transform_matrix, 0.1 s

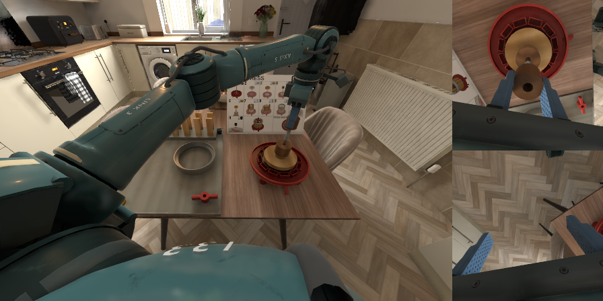R 327 -352 342, 0 0 -100, 0 100 0, 110. L 582 26 242, 0 -1 -100, -100 7 0, 36. Base. Head 26 43. Camera 104 36 507, 66 32 -68, 43 -90 0
right matrix: -1.000 0.000 0.000 0.327 0.000 1.000 0.000 -0.352 0.000 0.000 -1.000 0.342; gripper: 0.110
left matrix: -0.074 -0.997 0.004 0.582 -0.997 0.074 -0.008 0.026 0.008 -0.004 -1.000 0.242; gripper: 0.036
base: 0.000 0.000 0.000
head: 0.449 0.751

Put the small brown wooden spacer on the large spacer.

left matrix: -0.074 -0.997 0.003 0.583 -0.997 0.074 -0.008 0.027 0.008 -0.004 -1.000 0.211; gripper: 0.000
head: 0.447 0.750
